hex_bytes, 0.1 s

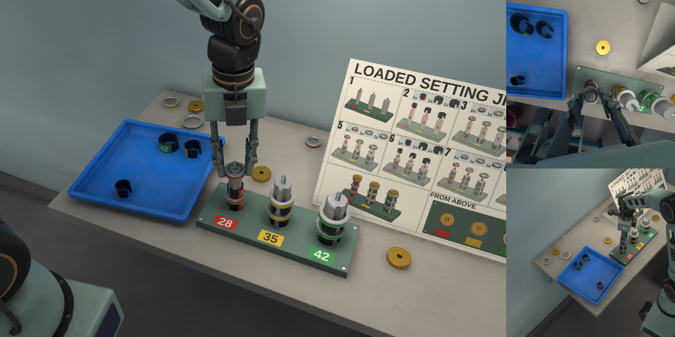R -21 516 541, 1 100 0, 99 -1 12, 38. Base. Camera 653, 2 70 72, 100 -2 0

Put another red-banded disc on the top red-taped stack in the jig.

7FF7F9877800800800CAF800800800
